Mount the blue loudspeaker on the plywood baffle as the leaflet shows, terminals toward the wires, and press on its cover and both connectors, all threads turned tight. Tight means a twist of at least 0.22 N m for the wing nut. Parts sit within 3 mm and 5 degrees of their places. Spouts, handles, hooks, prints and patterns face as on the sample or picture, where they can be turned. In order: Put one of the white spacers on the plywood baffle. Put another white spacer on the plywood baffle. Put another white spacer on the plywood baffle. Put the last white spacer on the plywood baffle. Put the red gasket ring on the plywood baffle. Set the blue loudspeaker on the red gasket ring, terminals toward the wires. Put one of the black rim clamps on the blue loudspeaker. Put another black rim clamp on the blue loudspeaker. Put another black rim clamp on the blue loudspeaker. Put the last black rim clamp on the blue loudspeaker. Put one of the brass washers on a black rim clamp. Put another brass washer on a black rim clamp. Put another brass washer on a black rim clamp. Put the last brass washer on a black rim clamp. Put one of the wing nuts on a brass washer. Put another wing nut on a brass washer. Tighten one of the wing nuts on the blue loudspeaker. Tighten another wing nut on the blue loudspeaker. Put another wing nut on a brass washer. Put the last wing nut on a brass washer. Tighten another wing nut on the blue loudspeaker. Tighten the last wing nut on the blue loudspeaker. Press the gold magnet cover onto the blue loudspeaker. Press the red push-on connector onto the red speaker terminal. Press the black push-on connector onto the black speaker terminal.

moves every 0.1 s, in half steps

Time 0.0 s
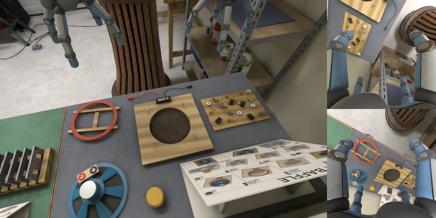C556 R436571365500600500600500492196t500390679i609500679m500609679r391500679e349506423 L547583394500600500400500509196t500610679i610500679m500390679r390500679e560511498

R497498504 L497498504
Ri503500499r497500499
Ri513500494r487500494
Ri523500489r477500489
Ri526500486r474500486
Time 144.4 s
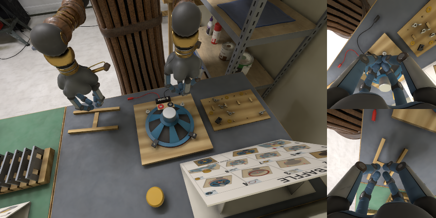C556 R422629344500600500472500404017t500482679i518500679m500518678r482500679e400569446 L510625357501600500599499517013t500516676i511501676m499483676r488501676e517572459

L390504463499556502500
L393506459499556502500
L405508461499550502500
L420508467499542502500
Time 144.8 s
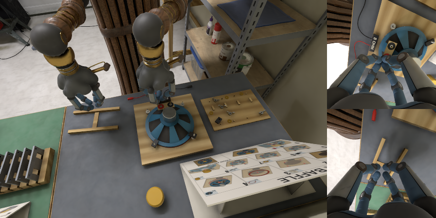C556 R422629344500600500472500404017t500482679i518500679m500518678r482500679e400569446 L487627348502600500597499475013t500516676i511501676m499483676r488501676e516570446

L446506479499530504500
L470504489499516504500
L487502496499508502500
L492502500499504502500
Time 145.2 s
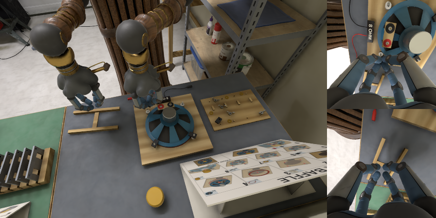C556 R422629344500600500472500404017t500482679i518500679m500518678r482500679e400569446 L478629344501600501591499459013t500516676i511501676m499483676r488501676e515568440

hold
hold
L502498501
hold
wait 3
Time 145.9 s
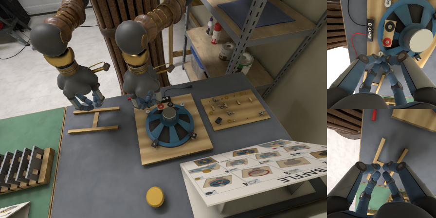C556 R422629344500600500472500404017t500482679i518500679m500518678r482500679e400569446 L477629344500600500591500459013t500516676i511501676m499483676r488501676e515568440

hold
L501500502
L501504502500502500500
L501508502
L501508502498502499500
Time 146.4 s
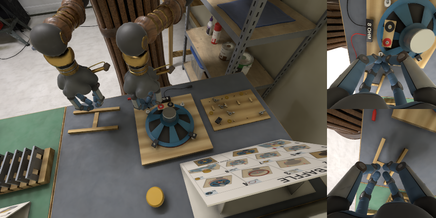C556 R422629344500600500472500404017t500482679i518500679m500518678r482500679e400569446 L477630344500600500591500458013t500516676i511501676m499483676r488501676e515568440

L501510502
L501510504500502500500
L501510504
L501510502500502500500
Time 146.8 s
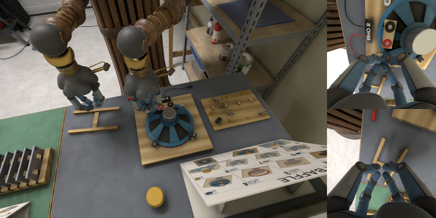C556 R422629344500600500472500404017t500482679i518500679m500518678r482500679e400569446 L477633344501600500590500457013t500516676i511501676m499483676r488501676e515568441

L501508502500504500500
L501508502
L501510502
L501510502
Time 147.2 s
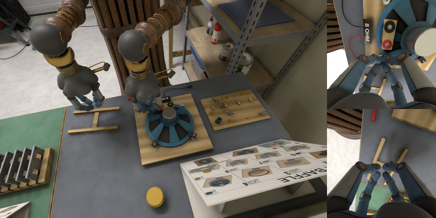C556 R422629344500600500472500404017t500482679i518500679m500518678r482500679e400569446 L477635344501600500590500456013t500516676i511501676m499483676r488501676e515568441

L501510504
L501510504
L501508502
L501508502
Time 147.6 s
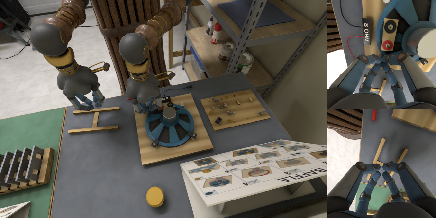C556 R422629344500600500472500404017t500482679i518500679m500518678r482500679e400569446 L477637344501600500590500456013t500516676i511501676m499483676r488501676e515568441

L501512502
L501512502
L501510502
L501508502
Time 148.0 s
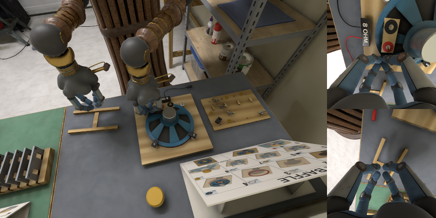C556 R422629344500600500472500404017t500482679i518500679m500518678r482500679e400569446 L477640344501600500590500456013t500516676i511501676m499483676r488501676e515568441

L501508502
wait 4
Li489499493r511499493
Lt500499499i496499497m501505497r504499497
Lt500505501i507499500m501497500r494499500
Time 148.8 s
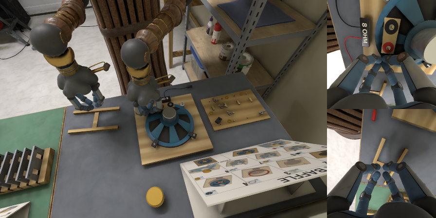C556 R422629344500600500472500404017t500482679i518500679m500518678r482500679e400569446 L477641344501600500590500456013t500516676i511501676m499483676r488501676e515568441

Lt500508502i513499502m501493502r488499502
Lt500508503i514500503m500492503r487500503
Li509500503r491500503
L501492502i503500501r497500501
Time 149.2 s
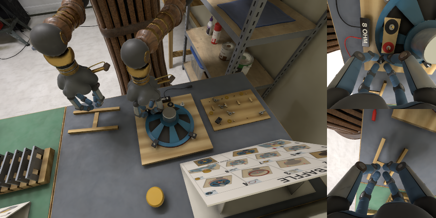C556 R422629344500600500472500404017t500482679i518500679m500518678r482500679e400569446 L477641344501600500590500456027t500523678i524500678m500476678r476500678e515568441

L501474502
L501450502
L506424502500494500500
L512416502500480500500
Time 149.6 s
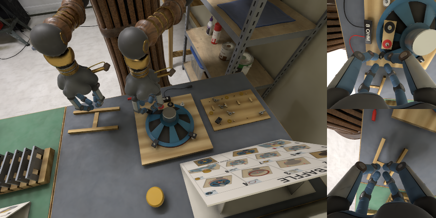C556 R422629344500600500472500404017t500482679i518500679m500518678r482500679e400569446 L478630344501600500590500457029t500524679i524500679m500476679r476500679e516568441

L525436499500458500500
L536462498500440500500
L540478498502434501500
L540488498502434501500
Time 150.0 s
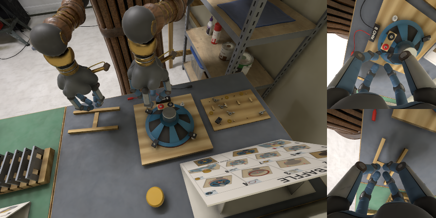C556 R422629344500600500472500404017t500482679i518500679m500518678r482500679e400569446 L485620344500600500600500497029t500524679i524500679m500476679r476500679e516568441

L541490496500434500500
L540490498500434500500
L538492499500434500500
L540492500501434498500
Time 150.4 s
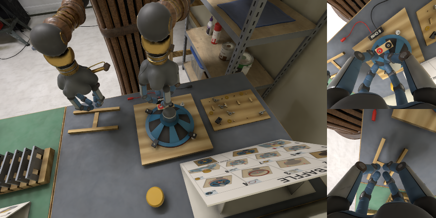C556 R422629344500600500472500404017t500482679i518500679m500518678r482500679e400569446 L494619342500600500588500547029t500524679i524500679m500476679r476500679e517569442

L540492498501434498500
L540492498500434500500
L540492498500434500500
L539494497500434500500
